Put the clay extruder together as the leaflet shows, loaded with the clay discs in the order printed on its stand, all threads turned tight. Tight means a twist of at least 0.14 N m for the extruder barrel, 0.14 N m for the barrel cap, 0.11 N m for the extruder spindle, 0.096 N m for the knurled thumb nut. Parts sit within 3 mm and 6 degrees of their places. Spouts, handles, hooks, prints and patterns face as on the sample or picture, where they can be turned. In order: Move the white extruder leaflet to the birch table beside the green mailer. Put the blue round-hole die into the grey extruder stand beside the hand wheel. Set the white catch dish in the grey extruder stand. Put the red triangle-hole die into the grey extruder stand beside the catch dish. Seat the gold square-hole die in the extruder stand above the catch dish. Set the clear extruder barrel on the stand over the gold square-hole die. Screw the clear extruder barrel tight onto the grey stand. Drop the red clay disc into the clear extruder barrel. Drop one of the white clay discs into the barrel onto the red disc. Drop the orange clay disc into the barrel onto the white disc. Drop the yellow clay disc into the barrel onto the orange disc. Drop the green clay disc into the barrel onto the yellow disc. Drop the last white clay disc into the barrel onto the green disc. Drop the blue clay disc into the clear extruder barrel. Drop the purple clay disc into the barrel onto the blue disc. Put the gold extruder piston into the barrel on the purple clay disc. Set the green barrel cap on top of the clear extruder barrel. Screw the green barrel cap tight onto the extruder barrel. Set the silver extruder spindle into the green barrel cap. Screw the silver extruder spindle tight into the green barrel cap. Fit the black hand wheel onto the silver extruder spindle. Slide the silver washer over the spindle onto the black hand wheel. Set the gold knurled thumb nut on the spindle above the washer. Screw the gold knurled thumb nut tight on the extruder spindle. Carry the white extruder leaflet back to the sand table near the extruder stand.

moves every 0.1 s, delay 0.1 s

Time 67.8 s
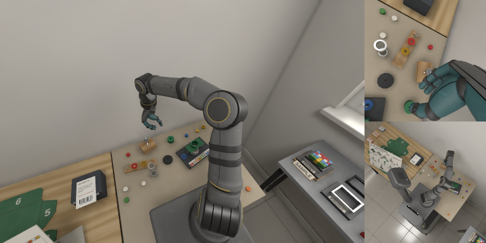C548 R469632362558582498419558507026t513520604i517558605m504559605e525562318

R469531481526533499500e460484471
R471523483526531506500e467485467
R472516484525529512500e473486465
R472510484522526518500e479487464
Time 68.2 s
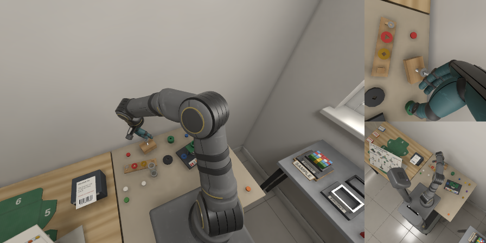C548 R458643356559581499431550553026t513520604i517558605m504559605e511557309

R473504483518524522500e485488465
R474499482514521524500e491489467
R476496482511518525500e496490470
R478494482507516525500e500491473
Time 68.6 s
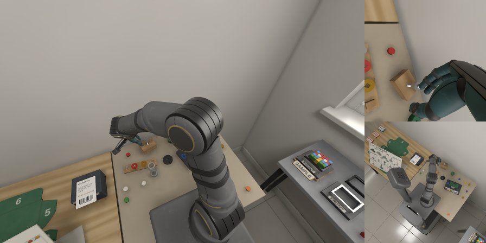C548 R448645350537593504441520578026t513520604i517558605m504559605e505553297

R480493482503514525500e502493476
R483493482501511523500e504494480
R486494484499509520500e505495484
R489495486498507516500e505496488
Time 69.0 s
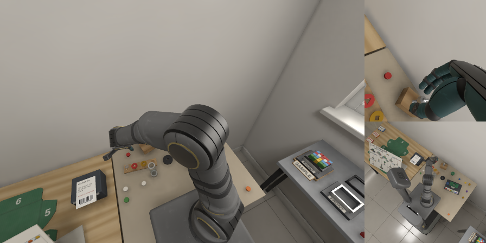C548 R440643344511599505451501587026t513520604i517558605m504559605e505550288

R492496489497506512500e504498491
R494496492498504508500
hold
hold
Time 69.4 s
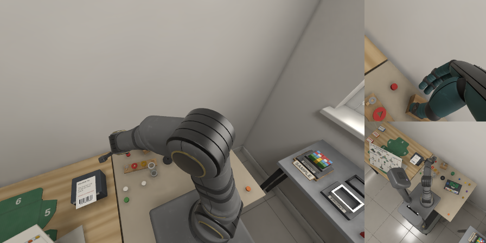C548 R437641340497600502457497590026t513520604i517558605m504559605e507549285

hold
hold
hold
R501500501
R502500501
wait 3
